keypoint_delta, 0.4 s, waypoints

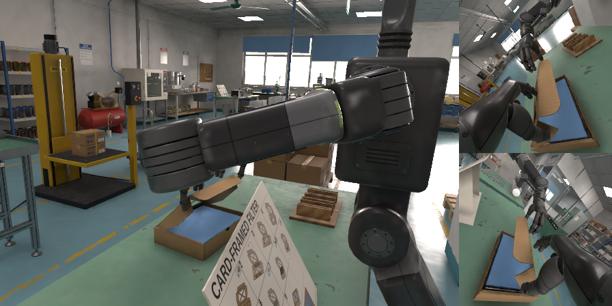R 12 326 1034, -27 93 -24, -69 -36 -63, 79, tips 15 0 124, 24 94 125, 7 94 125, -10 40 66, -21 39 59. L -96 340 873, 8 96 26, -30 27 -92, 80, tips 15 1 125, 24 -95 126, 6 -94 125, -10 -40 66, -21 -39 60. Base. Camera 502, 1 23 97, 100 -4 0

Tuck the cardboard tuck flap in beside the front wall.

R538484422510490571515530539t500499500i500500500m500500500r500500500l500500500 L521495528458480448486535435t501499499i500502500m500500500r500500500l500500500 B500499500
